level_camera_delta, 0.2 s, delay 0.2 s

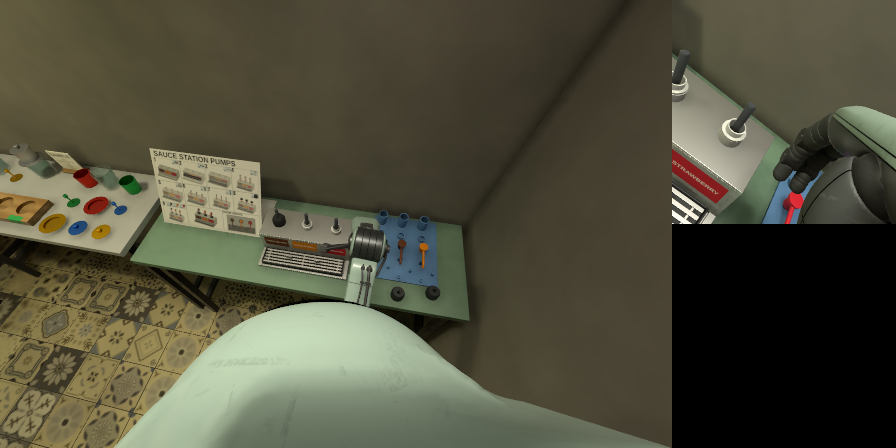R 67 752 422, 0 100 0, 14 0 99, 61, tips 19 16 149, 31 96 150, 8 96 150, -14 49 79. Base. Head -8 56. Camera 945, 0 83 56, 100 0 0

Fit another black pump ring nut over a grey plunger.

R571552462499469500501t500500500i500500500m500500500r500500500 B500500500
